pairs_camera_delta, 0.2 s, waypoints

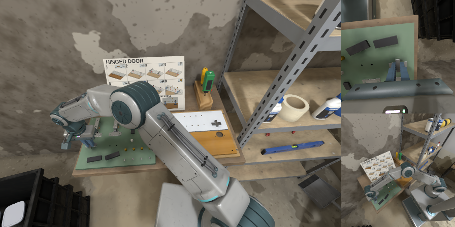R -381 144 734, 0 64 77, -100 6 -5, 11. Base. Camera 687, 0 -64 -77

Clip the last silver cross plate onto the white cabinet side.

position x=+25 y=-27 z=-21 rotation rx=+0.0 ry=+0.0 rz=+0.0 grip=-11 | base forward=+0 left=+0 turn_left=+0.0
